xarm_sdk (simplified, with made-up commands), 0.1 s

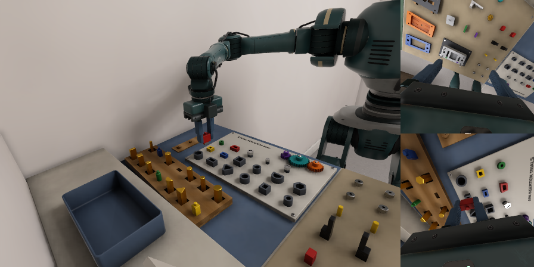R 452 -461 102, 0 0 -100, -94 35 0, 29. L 523 98 271, 0 0 -100, 0 -100 0, 110. Base. Camera 959 -111 420, -72 -53 -44, -56 83 -8
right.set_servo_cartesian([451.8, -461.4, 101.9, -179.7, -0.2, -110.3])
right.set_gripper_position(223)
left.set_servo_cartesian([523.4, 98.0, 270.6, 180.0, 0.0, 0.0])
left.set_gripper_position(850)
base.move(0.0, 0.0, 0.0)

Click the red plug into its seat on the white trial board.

right.set_servo_cartesian([427.2, -449.9, 101.9, -180.2, -0.1, -86.8])
right.set_gripper_position(152)
base.move(-0.2, 0.0, 0.0)
